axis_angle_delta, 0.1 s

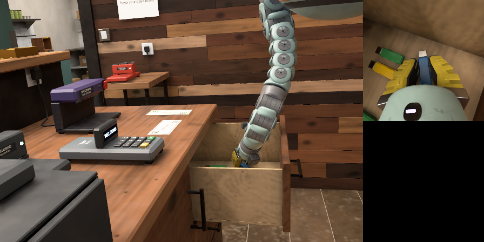R 276 120 30, 63 -16 -76, -27 -96 -2, 20. Camera -639 874 513, 84 -48 -26, -51 -86 -8

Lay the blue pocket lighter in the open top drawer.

position: 0.0 0.1 -0.9; rotation: 0.14 0.99 -0.11 0.5; gripper: 0.7
